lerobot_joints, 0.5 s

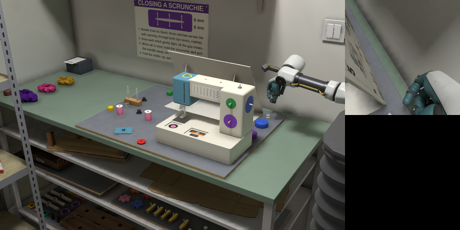R joints 18 31 75 7 -63 54, 519 -518 892, 15 11 -98, 59 -81 0, 14, tips 18 27 106, 17 67 108, 6 43 74, -10 40 66, -21 39 59. Torso joints 431. Base. Camera -50 1004 1570, 53 -74 -42, -82 -57 -2
{"j1.pos": 17.9, "j2.pos": 30.5, "j3.pos": 75.2, "j4.pos": 6.9, "j5.pos": -63.1, "j6.pos": 54.4, "grip.pos": 14, "thumb_x.pos": 17.6, "thumb_y.pos": 26.6, "thumb_z.pos": 106.5, "index_x.pos": 17.5, "index_y.pos": 67.2, "index_z.pos": 108.0, "middle_x.pos": 6.3, "middle_y.pos": 43.2, "middle_z.pos": 74.2, "ring_x.pos": -9.5, "ring_y.pos": 39.9, "ring_z.pos": 65.7, "little_x.pos": -21.5, "little_y.pos": 39.4, "little_z.pos": 59.2, "t1.pos": 431.1, "forward.pos": 0.0, "left.pos": 0.0, "turn_left.pos": 0.0}

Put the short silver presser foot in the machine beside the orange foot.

{"j1.pos": 16.4, "j2.pos": 29.2, "j3.pos": 72.6, "j4.pos": 5.1, "j5.pos": -58.5, "j6.pos": 56.9, "grip.pos": 14, "thumb_x.pos": 17.6, "thumb_y.pos": 26.6, "thumb_z.pos": 106.5, "index_x.pos": 17.5, "index_y.pos": 67.2, "index_z.pos": 107.9, "middle_x.pos": 6.2, "middle_y.pos": 43.4, "middle_z.pos": 73.7, "ring_x.pos": -9.5, "ring_y.pos": 39.8, "ring_z.pos": 65.7, "little_x.pos": -21.4, "little_y.pos": 39.5, "little_z.pos": 59.3, "t1.pos": 431.1, "forward.pos": 0.0, "left.pos": 0.0, "turn_left.pos": 0.0}
